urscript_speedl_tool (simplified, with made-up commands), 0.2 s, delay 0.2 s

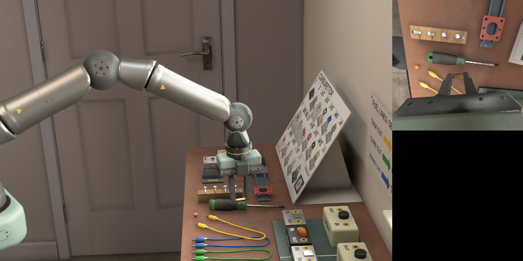R 77 787 1575, 0 100 0, 98 0 18, 27. Base. Camera 845, -2 35 94, 100 5 0

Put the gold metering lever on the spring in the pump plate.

speedl(in_tool([0.130, 0.012, -0.023, -0.01, 0.00, -0.71]), a=5)
rq_move(198)
set_base([0.000, 0.000, 0.00])
